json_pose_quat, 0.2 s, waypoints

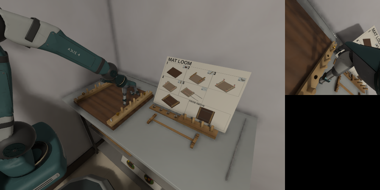R 552 8 89, 1 -11 -99, 99 15 -1, 72, tips 16 -12 123, 15 105 124, 7 43 74. Base. Camera 194 -486 526, 55 61 -57, 73 -69 -4
{"arm": {"position": [0.552, 0.008, 0.089], "rotation": [0.041, 0.650, 0.757, -0.040], "gripper": 0.072, "thumb": [0.016, -0.012, 0.123], "index": [0.015, 0.105, 0.124], "middle": [0.007, 0.043, 0.074]}, "base": [0.000, 0.000, 0.000]}

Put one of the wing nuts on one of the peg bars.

{"arm": {"position": [0.551, 0.001, 0.089], "rotation": [0.048, 0.650, 0.757, -0.041], "gripper": 0.051, "thumb": [0.015, 0.004, 0.125], "index": [0.015, 0.089, 0.126]}}
